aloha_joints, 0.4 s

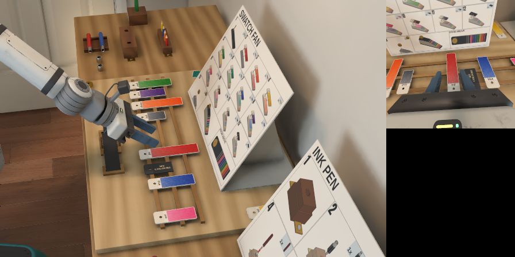R joints 7 12 116 80 18 86, 658 -8 79, 75 21 -63, 27 -96 -1, 45. Torso joints 325. Camera 861 -1154 1003, -7 79 -61, 100 9 0
[0.127, 0.210, 2.026, 1.397, 0.315, 1.501, 0.40, 0.325]

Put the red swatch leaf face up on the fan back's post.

[0.127, 0.201, 2.017, 1.343, 0.319, 1.558, 0.40, 0.299]
